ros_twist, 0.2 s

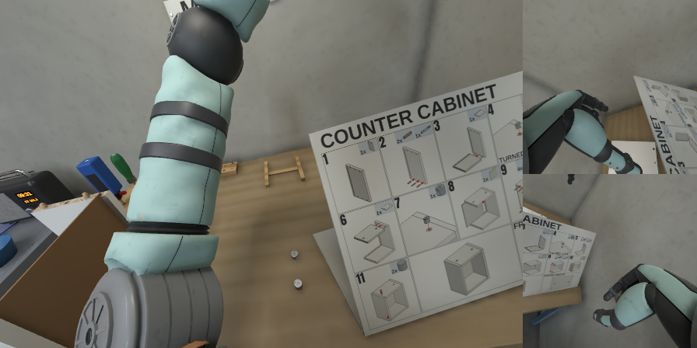R 459 -86 382, 0 0 -100, 99 17 0, 9, tips 13 24 105, 13 55 106, 5 37 63. L 560 195 382, 0 0 -100, -100 0 0, 60, tips 13 11 103, 13 -89 104, 5 -36 63. Base. Head 56 26. Camera 187 77 387, 36 75 -55, 80 -55 -22

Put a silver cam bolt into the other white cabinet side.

right_twist: {linear: {x: 0.001, y: 0.001, z: -0.002}, angular: {x: 0.00, y: 0.00, z: 0.00}}
right_gripper: {position: 0.009}
right_thumb: {thumb_x: 0.000, thumb_y: 0.000, thumb_z: 0.000}
right_index: {index_x: 0.000, index_y: 0.000, index_z: 0.000}
right_middle: {middle_x: 0.000, middle_y: 0.000, middle_z: 0.000}
left_twist: {linear: {x: 0.003, y: 0.015, z: 0.012}, angular: {x: 0.07, y: -0.31, z: 0.00}}
left_gripper: {position: 0.045}
left_thumb: {thumb_x: 0.002, thumb_y: -0.063, thumb_z: 0.003}
left_index: {index_x: 0.002, index_y: 0.060, index_z: 0.003}
left_middle: {middle_x: 0.000, middle_y: 0.000, middle_z: 0.000}
cmd_vel: {linear: {x: 0.000, y: 0.000}, angular: {z: 0.00}}
head: {pan: 0.00, tilt: 0.00}
